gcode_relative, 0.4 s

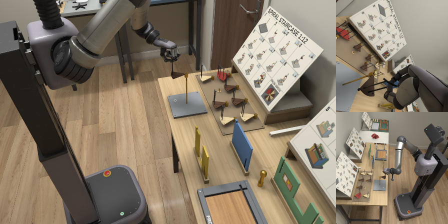R 449 -70 242, 4 -34 -94, 76 -60 24, 0, tips 14 32 90, 16 43 92, 5 38 52, -9 37 47. Base. Camera 39 -964 856, 29 69 -67, 90 -43 -5

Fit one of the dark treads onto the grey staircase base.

G91 G1 X-0.6 Y-0.2 Z-4.8 A0.0 B0.0 C0.0 S0.6
